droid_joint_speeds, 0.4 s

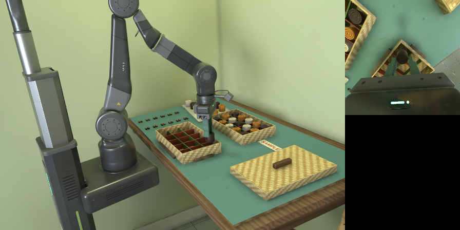R joints 25 21 108 0 51 28, 356 -209 96, 0 0 -100, -80 -60 0, 33. Torso joints 427. Base. Camera -274 -1042 554, 47 81 -34, 84 -53 -10

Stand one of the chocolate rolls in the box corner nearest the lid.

[0.00, 0.02, 0.02, 0.00, -0.04, 0.00, 0.71, 0.000, 0.000, 0.000, 0.000]
